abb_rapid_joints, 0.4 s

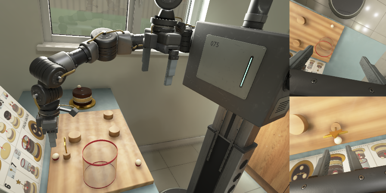R joints 85 15 -113 44 -69 14 133, 661 -272 118, 0 0 -100, 19 98 0, 37. L joints 149 -9 -119 106 -33 46 -147, 383 -52 449, 0 0 -100, 0 100 0, 110. Torso joints 832. Base. Camera 695 352 615, -52 -74 -43, -84 52 12
T_ROB_R: MoveAbsJ [85.2,15.2,-112.9,44.1,-69.3,13.5,133.2], vmax, fine, tool0;
T_ROB_R: g_MoveTo 36.8;
T_ROB_L: MoveAbsJ [148.9,-9.3,-119.1,105.5,-33.3,45.7,-146.5], vmax, fine, tool0;
T_ROB_L: g_MoveTo 110.0;
Set_torso [832.0];
Set_base [0.0,0.0,0.0];

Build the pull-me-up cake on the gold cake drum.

T_ROB_R: MoveAbsJ [82.5,13.0,-114.0,39.2,-67.5,14.5,131.3], vmax, fine, tool0;
Set_base [0.0,-0.1,0.0];
